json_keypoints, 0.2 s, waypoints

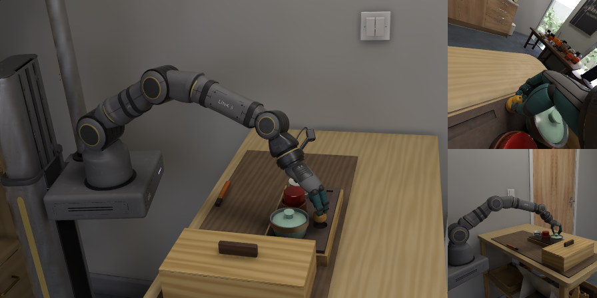R 638 -293 89, 24 11 -96, 40 -92 0, 13, tips 12 23 104, 18 50 105, 3 47 105. Base. Camera 576 -1406 767, -12 90 -42, 99 9 -8
{"arm": {"points": [608.4, -306.2, 204.6, 631.2, -277.9, 89.1, 644.3, -308.3, 88.9], "thumb": [11.9, 23.1, 104.3], "index": [17.6, 50.4, 105.0], "middle": [3.1, 47.3, 105.4]}, "base": [0.0, 0.0, 0.000]}

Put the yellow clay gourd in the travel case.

{"arm": {"points": [608.2, -306.2, 204.5, 633.7, -284.0, 89.0, 641.6, -302.3, 88.9], "thumb": [11.8, 29.3, 102.7], "index": [17.5, 47.3, 104.0], "middle": [3.5, 44.9, 104.8]}, "base": [-0.1, -0.1, 0.000]}
